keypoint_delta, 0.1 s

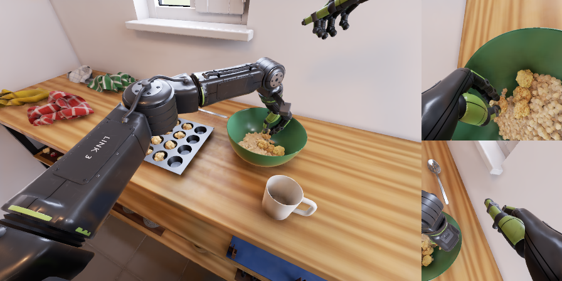R 287 104 459, 0 100 -1, -25 1 97, 0, tips 64 96 80, 23 81 105, 5 84 111, -13 78 105, -32 69 91. L 201 379 469, -23 96 14, -96 -20 -21, 7, tips 15 -36 124, 23 -57 125, 6 -59 125, -10 -40 60, -21 -39 54. Base. Head 15 42. Camera 438, 0 67 74, 100 0 0

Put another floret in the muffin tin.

R500500500500500500500500500t500499499i500500500m500500500r500500500l500500500 L476472495512503496498500494t500493498i499503499m500504498r500499498l500499498 B500500500 E499500
